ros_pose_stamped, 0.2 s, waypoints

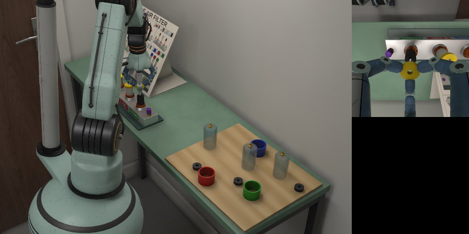R 301 329 982, -1 -1 -100, 50 86 -1, 27, tips 0 -22 132, 19 10 132, -18 10 132. Base. Camera -465 -1045 1991, 45 67 -59, 83 -56 -1
pose: {position: {x: 0.3010, y: 0.3290, z: 0.9825}, orientation: {x: -0.261, y: -0.965, z: 0.005, w: 0.002}}
gripper: {position: 0.0268}
thumb: {thumb_x: 0.0000, thumb_y: -0.0224, thumb_z: 0.1319}
index: {index_x: 0.0187, index_y: 0.0101, index_z: 0.1320}
middle: {middle_x: -0.0181, middle_y: 0.0098, middle_z: 0.1318}
base: {forward: 0.0000, left: 0.0000, turn_left: 0.000}

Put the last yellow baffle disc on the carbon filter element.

pose: {position: {x: 0.3010, y: 0.3305, z: 0.9825}, orientation: {x: -0.257, y: -0.966, z: 0.003, w: 0.000}}
gripper: {position: 0.0122}
thumb: {thumb_x: 0.0000, thumb_y: -0.0184, thumb_z: 0.1294}
index: {index_x: 0.0116, index_y: 0.0073, index_z: 0.1290}
middle: {middle_x: -0.0120, middle_y: 0.0069, middle_z: 0.1287}
base: {forward: -0.0001, left: 0.0001, turn_left: 0.000}
